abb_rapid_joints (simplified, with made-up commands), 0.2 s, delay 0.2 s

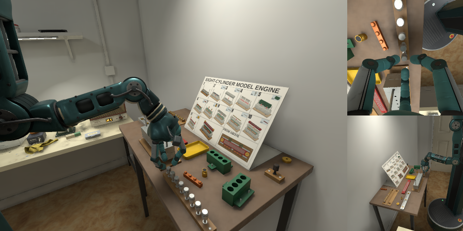R joints 45 -14 115 -20 -65 -148, 252 -217 77, 0 0 -100, -28 96 0, 25, tips 0 -21 153, 18 10 152, -19 11 152. Torso joints 821. Base. Camera -116 -415 395, 85 38 -37, 38 -92 -7
MoveAbsJ [44.5,-14.3,114.5,-20.0,-65.2,-148.3], v10, fine, tool0;
g_MoveTo 25.5;
Set_thumb [0.0,-21.0,152.6];
Set_index [17.9,10.3,152.1];
Set_middle [-18.5,10.7,152.2];
Set_torso [820.5];
Set_base [0.0,0.0,0.0];

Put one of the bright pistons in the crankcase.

MoveAbsJ [44.3,-14.2,109.6,-21.1,-60.8,-146.1], v100, fine, tool0;
g_MoveTo 26.0;
Set_thumb [0.0,-21.3,152.7];
Set_index [18.0,10.8,152.2];
Set_middle [-18.9,10.8,152.3];
Set_base [-0.2,0.0,0.0];
